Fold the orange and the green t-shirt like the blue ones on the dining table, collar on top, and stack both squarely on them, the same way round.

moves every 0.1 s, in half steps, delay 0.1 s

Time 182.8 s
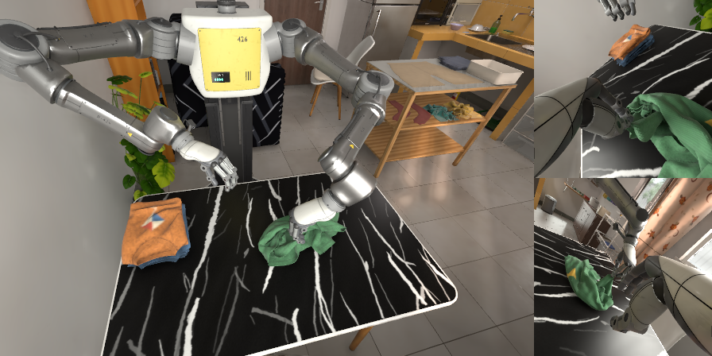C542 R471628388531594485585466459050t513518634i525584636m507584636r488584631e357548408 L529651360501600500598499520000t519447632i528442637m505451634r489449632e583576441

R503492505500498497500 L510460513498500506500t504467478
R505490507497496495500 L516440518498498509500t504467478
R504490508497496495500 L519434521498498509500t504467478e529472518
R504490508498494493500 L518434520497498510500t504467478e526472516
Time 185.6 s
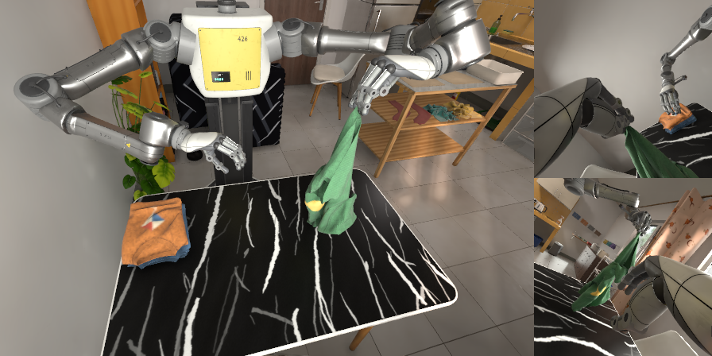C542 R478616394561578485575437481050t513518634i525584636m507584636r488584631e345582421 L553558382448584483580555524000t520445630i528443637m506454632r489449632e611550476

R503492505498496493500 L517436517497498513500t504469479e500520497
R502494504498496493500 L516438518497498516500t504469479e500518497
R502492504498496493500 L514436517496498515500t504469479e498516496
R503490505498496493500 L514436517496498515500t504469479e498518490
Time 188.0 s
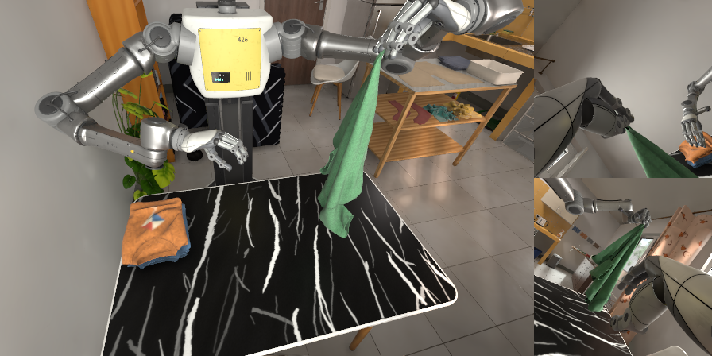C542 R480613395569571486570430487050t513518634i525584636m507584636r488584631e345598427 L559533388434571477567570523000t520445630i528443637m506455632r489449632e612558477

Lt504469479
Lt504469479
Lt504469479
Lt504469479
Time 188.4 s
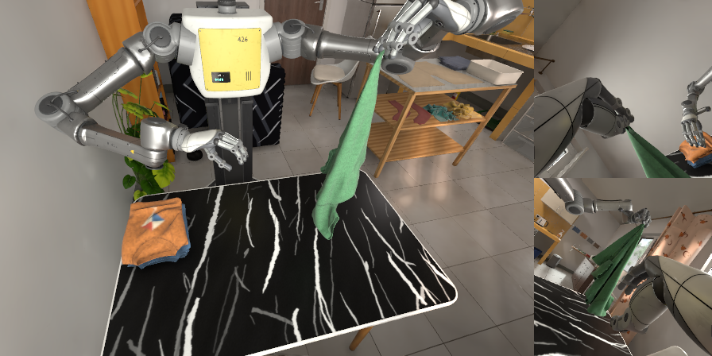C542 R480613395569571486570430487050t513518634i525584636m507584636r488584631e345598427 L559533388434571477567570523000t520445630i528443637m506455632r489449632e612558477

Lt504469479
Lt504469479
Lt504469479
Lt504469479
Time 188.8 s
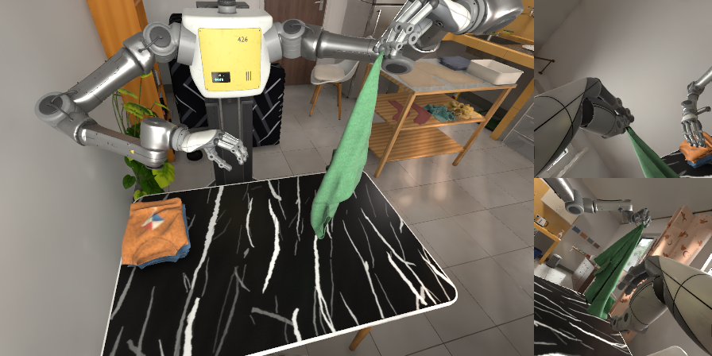C542 R480613395569571486570430487050t513518634i525584636m507584636r488584631e345598427 L559533388434571477567570523000t520445630i528443637m506455632r489449632e612558477

Lt504469479
Lt504469479
Lt504469479
Lt504469479
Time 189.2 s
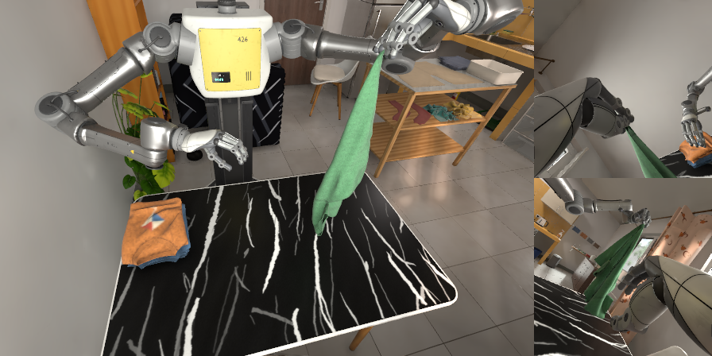C542 R480613395569571486570430487050t513518634i525584636m507584636r488584631e345598427 L559533388434571477567570523000t520445630i528443637m506455632r489449632e612558477

Lt504469479
Lt504469479
Lt504469479
Lt504469479
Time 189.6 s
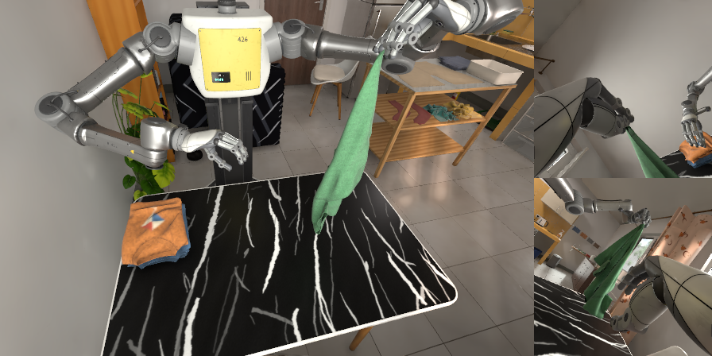C542 R480613395569571486570430487050t513518634i525584636m507584636r488584631e345598427 L559533388434571477567570523000t520445630i528443637m506455632r489449632e612558477

Lt504469479
Lt504469479
Lt504469479
Lt504469479
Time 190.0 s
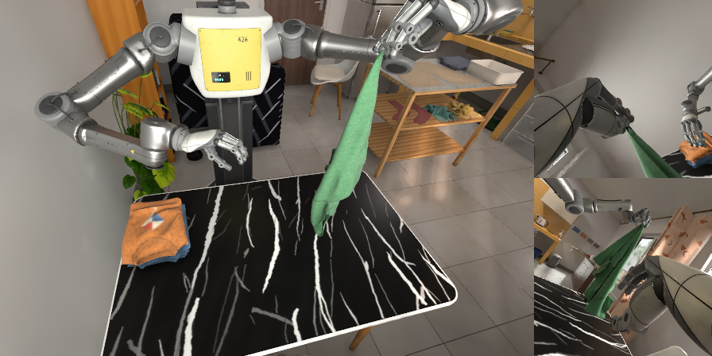C542 R480613395569571486570430487050t513518634i525584636m507584636r488584631e345598427 L559533388434571477567570523000t520445630i528443637m506455632r489449632e612558477

Lt504469479
Lt504469479
Lt504469479
Lt504469479
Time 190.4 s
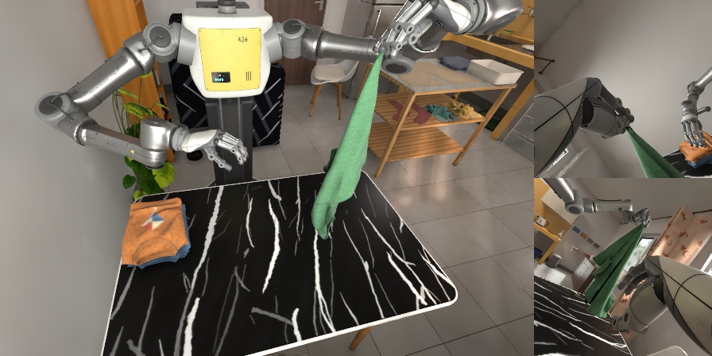C542 R480613395569571486570430487050t513518634i525584636m507584636r488584631e345598427 L559533388434571477567570523000t520445630i528443637m506455632r489449632e612558477

Lt504469479
Lt504469479
Lt504469479
Lt504469479
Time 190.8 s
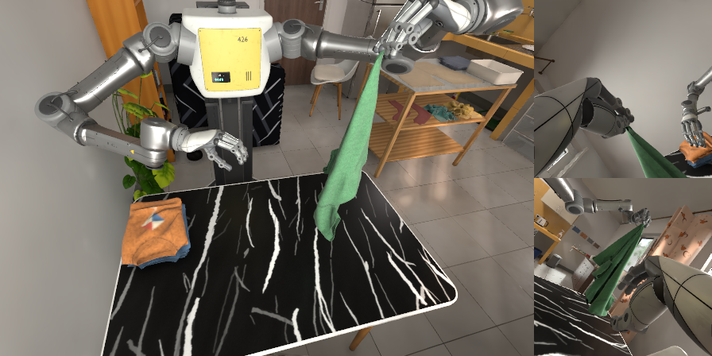C542 R480613395569571486570430487050t513518634i525584636m507584636r488584631e345598427 L559533388434571477567570523000t520445630i528443637m506455632r489449632e612558477

Lt504469479
Lt504469479
Lt504469479
Lt504469479
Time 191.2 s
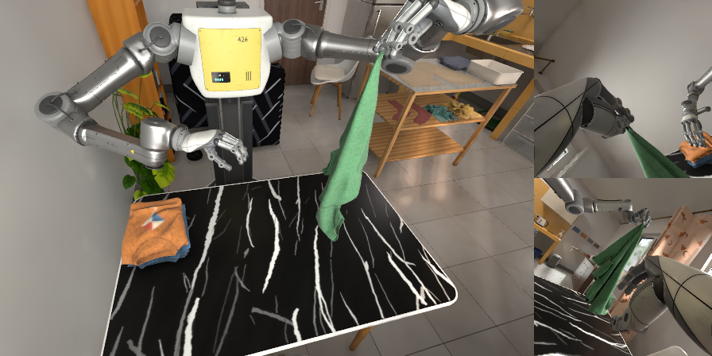C542 R480613395569571486570430487050t513518634i525584636m507584636r488584631e345598427 L559533388434571477567570523000t520445630i528443637m506455632r489449632e612558477

Lt504469479
Lt504469479
Lt504469479
Lt504469479
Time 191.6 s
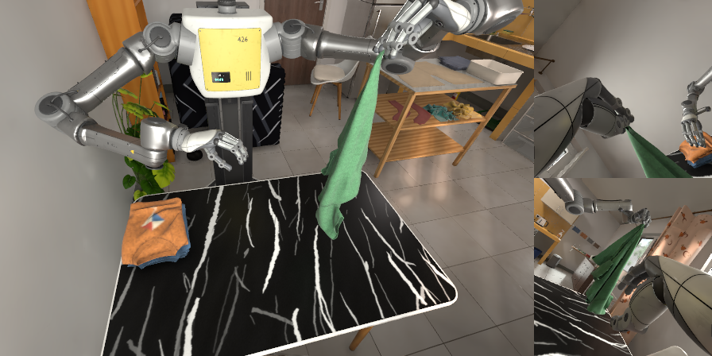C542 R480613395569571486570430487050t513518634i525584636m507584636r488584631e345598427 L559533388434571477567570523000t520445630i528443637m506455632r489449632e612558477

Lt504469479
Lt504469479
Lt504469479
Lt504469479
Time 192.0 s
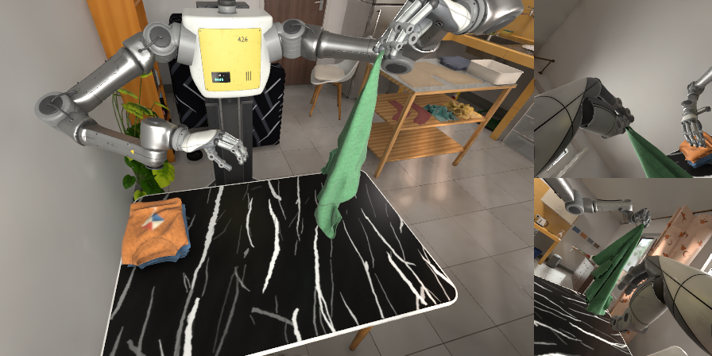C542 R480613395569571486570430487050t513518634i525584636m507584636r488584631e345598427 L559533388434571477567570523000t520445630i528443637m506455632r489449632e612558477

Lt504469479
Lt504469479
Lt504469479
Lt504469479
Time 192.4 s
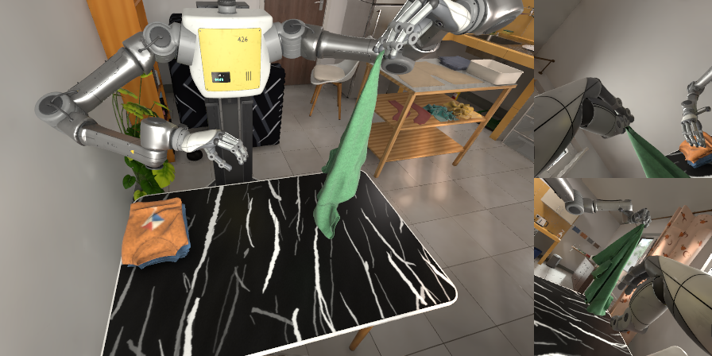C542 R480613395569571486570430487050t513518634i525584636m507584636r488584631e345598427 L559533388434571477567570523000t520445630i528443637m506455632r489449632e612558477

Lt504469479
Lt504469479
Lt504469479
Lt504469479
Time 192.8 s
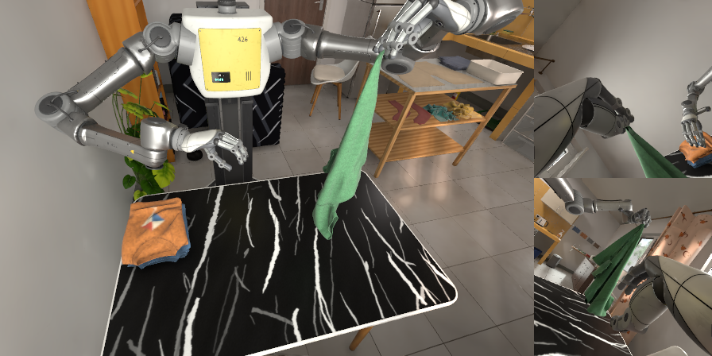C542 R480613395569571486570430487050t513518634i525584636m507584636r488584631e345598427 L559533388434571477567570523000t520445630i528443637m506455632r489449632e612558477

Lt504469479
Lt504469479
Lt504469479
Lt504469479
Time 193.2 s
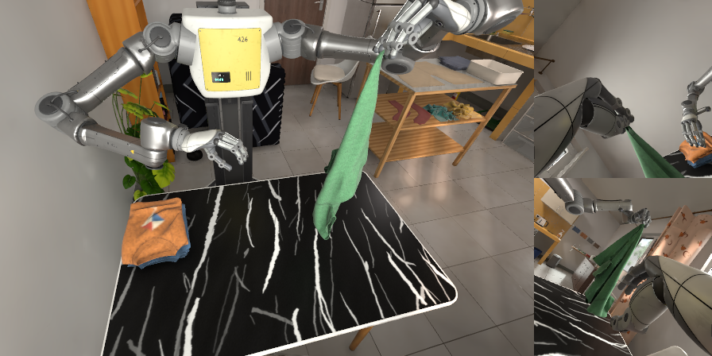C542 R480613395569571486570430487050t513518634i525584636m507584636r488584631e345598427 L559533388434571477567570523000t520445630i528443637m506455632r489449632e612558477

Lt504469479
Lt504469479
Lt504469479
Lt504469479
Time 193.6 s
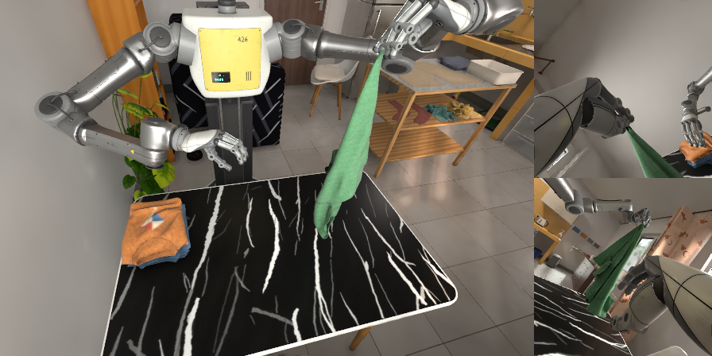C542 R480613395569571486570430487050t513518634i525584636m507584636r488584631e345598427 L559533388434571477567570523000t520445630i528443637m506455632r489449632e612558477

Lt504469479
Lt504469479
Lt504469479
Lt504469479
R500498503 Lt504469479
R513492513493500505500 Lt504469479
R531484525484500510500 Lt504469479
R539480532479500514500 Lt504469479
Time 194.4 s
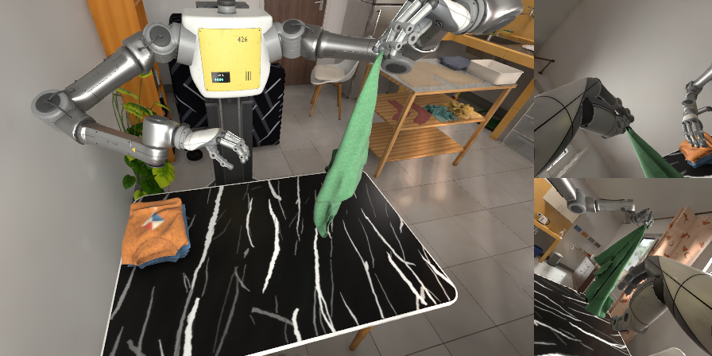C542 R482612396567572484571431489050t513518634i525584636m507584636r488584631e346595425 L559533388434571477567570523000t520445630i528443637m506455632r489449632e612558477

R540480533477500515500e550350417 Lt504469479
R539480532479502516500e568354424 Lt504469479
R537480530479502516500 L499498504t504469479
R536482532478500518500 Lt504469479
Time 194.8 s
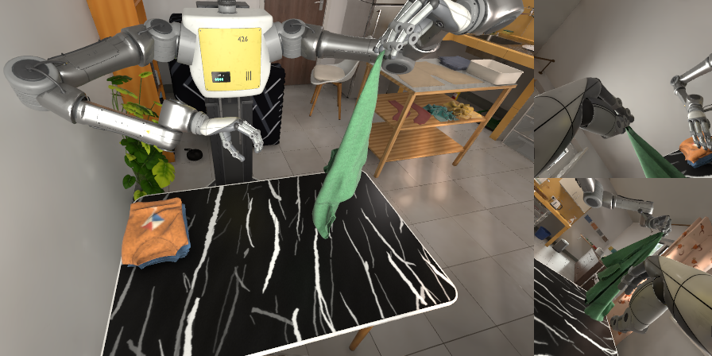C542 R491608402559575471578438499050t513518634i525584636m507584636r488584631e356567409 L559533388433571477567570523000t520445630i528443637m506455632r489449632e612558477

R536480532476500517500e588412459 Lt504469479
R537482533477500515500e592418464 Lt504469479
R539482532479500516500e595428472 Lt504469479
R539482532479502516500e594434476 Lt504469479
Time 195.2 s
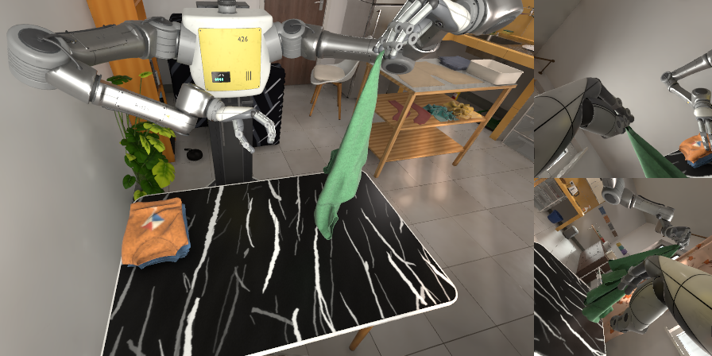C542 R498605407552575460584447508050t513518634i525584636m507584636r488584631e374548399 L559533388434571477567570523000t520445630i528443637m506455632r489449632e612558477

R537482533477502515500e601438484 Lt504469479
R537482533476502517500 Lt504469479
R537482533477500515500 Lt504469479
R537482533477500515500 Lt504469479
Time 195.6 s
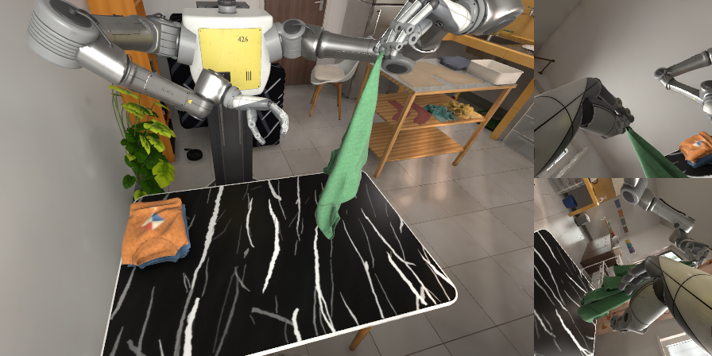C542 R508601413541573445591461516050t513518634i525584636m507584636r488584631e396534396 L559533388433571477567570523000t520445630i528443637m506455632r489449632e612558477

R539482532477502515500e605444514 Lt504469479
R542484527479502514500e604446521 Lt504469479
R551488523483500512500e598456526 Lt504469479
R559490517484500510500 Lt504469479
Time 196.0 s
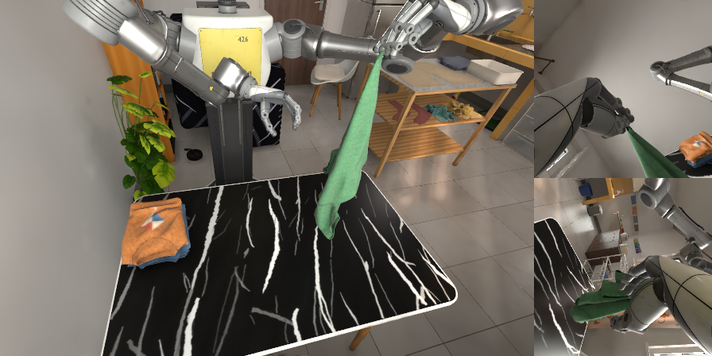C542 R517598419533567434594474520050t513518634i525584636m507584636r488584631e418522398 L560533388433571477567570523000t520445630i528443637m506455632r489449632e612558477

R562492512485500509500 Lt504469479
R564494511485500509500e581474533 Lt504469479
R564492511485500509500 Lt504469479
R565492512485500509500 Lt504469479
